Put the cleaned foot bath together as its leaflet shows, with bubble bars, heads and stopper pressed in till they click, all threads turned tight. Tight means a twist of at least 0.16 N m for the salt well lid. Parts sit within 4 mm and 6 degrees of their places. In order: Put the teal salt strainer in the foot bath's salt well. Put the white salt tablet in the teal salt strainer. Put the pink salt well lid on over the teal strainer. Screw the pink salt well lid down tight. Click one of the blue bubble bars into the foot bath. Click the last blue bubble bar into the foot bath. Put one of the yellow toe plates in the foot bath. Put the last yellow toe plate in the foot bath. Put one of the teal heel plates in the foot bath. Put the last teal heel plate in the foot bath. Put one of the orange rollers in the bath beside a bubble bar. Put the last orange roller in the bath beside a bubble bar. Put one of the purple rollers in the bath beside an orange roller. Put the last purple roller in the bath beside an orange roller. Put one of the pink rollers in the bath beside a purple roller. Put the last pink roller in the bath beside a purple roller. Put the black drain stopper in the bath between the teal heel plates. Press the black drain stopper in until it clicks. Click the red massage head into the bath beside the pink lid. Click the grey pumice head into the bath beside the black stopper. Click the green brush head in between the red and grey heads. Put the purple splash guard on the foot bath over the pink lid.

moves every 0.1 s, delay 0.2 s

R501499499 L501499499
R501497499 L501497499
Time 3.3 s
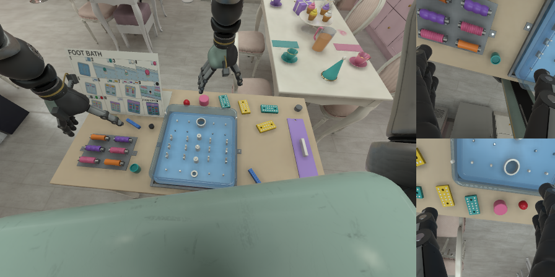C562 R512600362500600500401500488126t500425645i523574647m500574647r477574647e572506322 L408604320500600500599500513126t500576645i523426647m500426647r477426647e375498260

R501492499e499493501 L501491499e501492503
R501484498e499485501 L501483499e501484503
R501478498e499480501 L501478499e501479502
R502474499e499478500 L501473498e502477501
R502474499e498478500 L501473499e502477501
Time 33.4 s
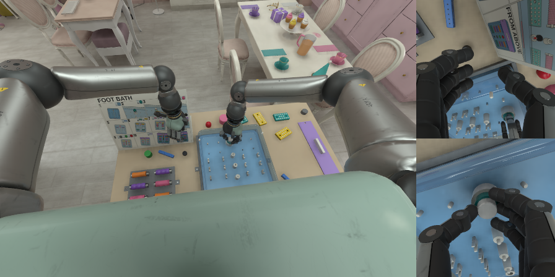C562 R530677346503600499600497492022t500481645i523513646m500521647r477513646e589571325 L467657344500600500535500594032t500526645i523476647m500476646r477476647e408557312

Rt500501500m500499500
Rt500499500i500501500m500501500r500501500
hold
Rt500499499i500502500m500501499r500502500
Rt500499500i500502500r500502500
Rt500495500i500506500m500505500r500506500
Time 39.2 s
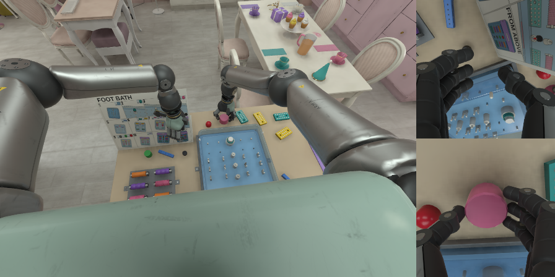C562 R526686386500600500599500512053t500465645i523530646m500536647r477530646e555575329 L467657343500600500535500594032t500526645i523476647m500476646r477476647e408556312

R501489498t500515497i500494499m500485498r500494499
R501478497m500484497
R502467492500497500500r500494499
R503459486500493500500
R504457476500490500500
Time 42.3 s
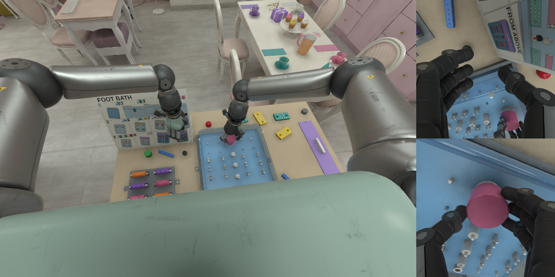C562 R530674345501600500586499551050t500468645i523528646m500536647r477528646e590565326 L467657344500600500535500594032t500526645i523476647m500476646r477476647e407556312

R500500501499557500500
R500500501500558500500
R500500500500559500500
R500500500500558500500e503509496
R500500500500557500500
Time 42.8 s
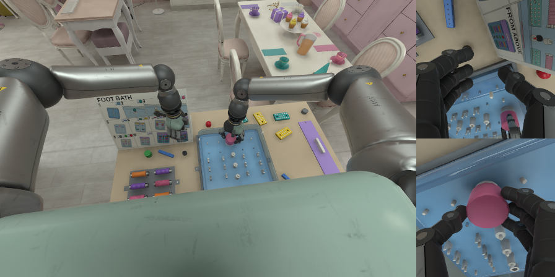C562 R531674346500600499597499475050t500468645i523528646m500536647r477528646e592570324 L467657344500600500535500594032t500526645i523476647m500476646r477476647e408556312

R500500500500557500500
R501500499500556500500
R501500499500556500500e499501500
R500500499499557500500
R500500499499557500500e500503499
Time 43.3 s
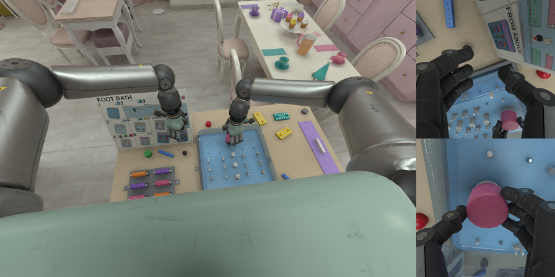C562 R531674346499600500523500403050t500468645i523528646m500536647r477528646e594575321 L467657344500600500535500594032t500526645i523476647m500476646r477476647e407556312

R500500498500556500500e500500500
R500500498500556500500
R500500498500557500500e499501500
R499500498500558500500e499499501
R499500498500557500500e498500501
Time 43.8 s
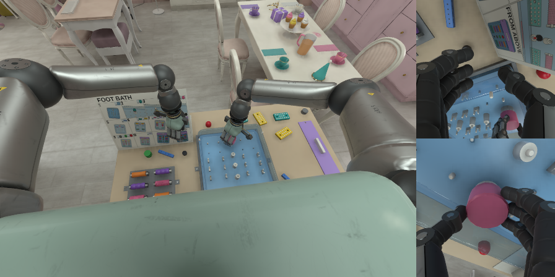C562 R532674346499600501418500443050t500468645i523527646m500536647r477528646e595576320 L467657344500600500535500594032t500526645i523476647m500476646r477476647e407556312

R499500498499554500500t500512497i500497499m500489498r500496499e497499502
R499500498499537500500t500504499i500499500m500496500r500499500
R499500498500518500500t500499500i500501500m500501500r500501500
R499500499500507500500
Ri500502500m500501500r500501500
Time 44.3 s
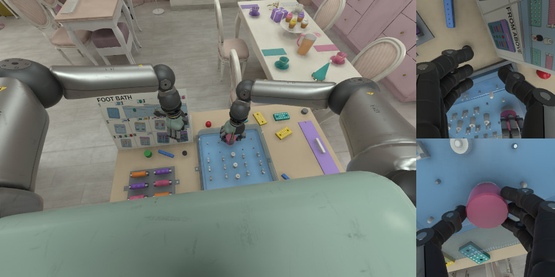C562 R532674345500600501403500524051t500467645i523527646m500536647r477528646e595575321 L467657344500600500535500594032t500526645i523476647m500476646r477476647e407556312

Rt500499500m500501500r500502500
Rt500498500i500503500m500503500r500504500
Rt500493500i500509500m500507500r500509500
Rt500493500i500509501m500505500
Rt500495500m500502500
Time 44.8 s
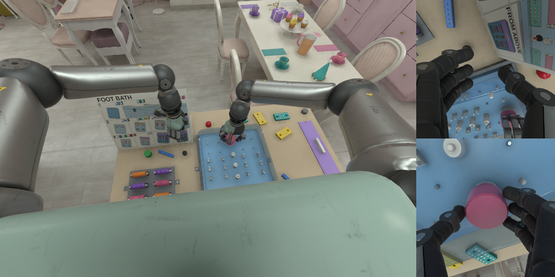C562 R531674345500600501405500530057t500464645i523530646m500539647r477531646e595576321 L467657344500600500535500594032t500526645i523476647m500476646r477476647e407556312

Rt500498500m500499500r500503501
Rm500498500
Ri500501500m500497500
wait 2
R499496500501476500500
R499492500501452500500
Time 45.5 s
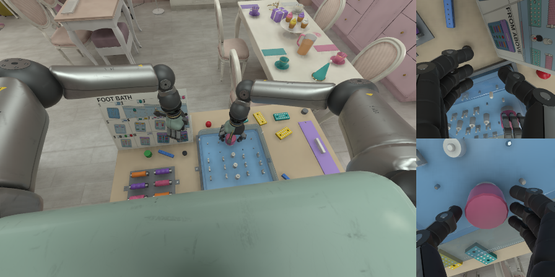C562 R531674345500600501404500530063t500459645i523539647m500540647r477539647e595576321 L467657344500600500535500594032t500526645i523476647m500476646r477476647e407556312

R499491500500443500500e497484507
R499491500500443500500e496483507
R499492500500443500500e496485506
R499493499500443500500e495486506
R499495499500443500500
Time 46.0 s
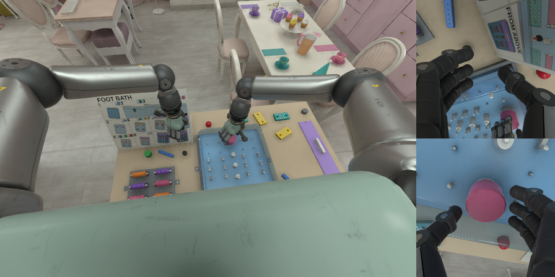C562 R531671346499600501418500443063t500459645i523539647m500539647r477539647e594570323 L467657344500600500535500594032t500526645i523476647m500476646r477476647e407556312

R499497499501443500500
R500499498501444500500
R500499498500444500500
R500499499500443500500e491487506
R500499500501443500500
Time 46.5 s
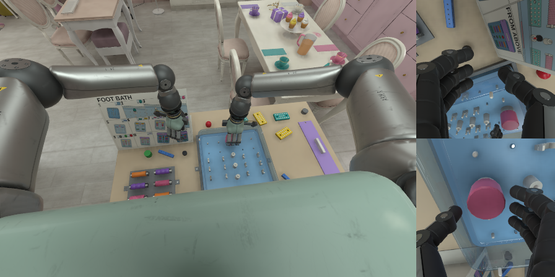C562 R531669345500600499522500402063t500459645i523539647m500539647r477539647e592562326 L467657344500600500535500594032t500526645i523476647m500476646r477476647e407556312

R499501499501444500500
R499504498500443500500
R500506499500444500500
R499506499501444500500e489491505
R499506499501444501500e488490505
